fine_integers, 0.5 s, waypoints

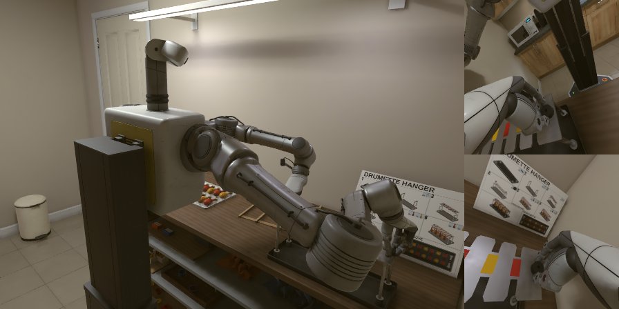R 444 -612 175, 0 0 -100, 92 -40 0, 15, tips 16 34 134, 27 69 136, 6 61 134, -12 47 60. L 450 -247 175, -1 0 -100, 97 22 -1, 7, tips 17 -38 134, 27 -72 136, 6 -52 129, -11 -46 60. Base. Camera -482 -765 691, 73 63 -27, 66 -75 2
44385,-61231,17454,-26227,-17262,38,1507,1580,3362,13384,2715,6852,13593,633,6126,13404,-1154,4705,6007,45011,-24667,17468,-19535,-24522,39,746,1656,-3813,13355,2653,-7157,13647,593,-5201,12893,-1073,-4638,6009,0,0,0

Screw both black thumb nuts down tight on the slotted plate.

44389,-61184,17456,-26266,-17176,52,1815,1581,3269,13380,2674,7100,13546,633,6238,13415,-1157,4712,6010,45014,-24639,17460,-19546,-24521,33,1053,1651,-3694,13374,2658,-7270,13655,593,-5398,12886,-1068,-4570,6019,-1,-8,-4
